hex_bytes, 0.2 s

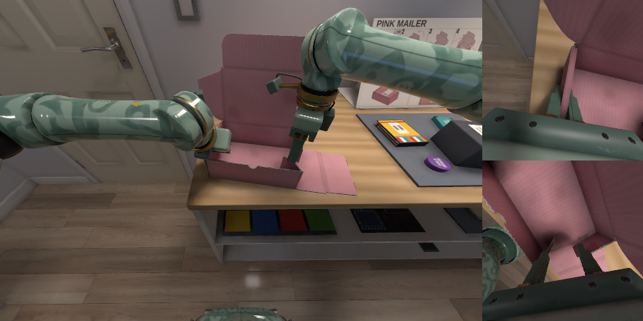R 133 279 284, -3 100 -2, 38 3 92, 53. L -70 322 333, 9 82 57, 99 0 -16, 9. Base. Head 0 49. Camera 1207, 0 75 66, 100 0 0

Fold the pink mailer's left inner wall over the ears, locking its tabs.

80080080080080080084E7FB7F98017837F67B8FFF800800800800800
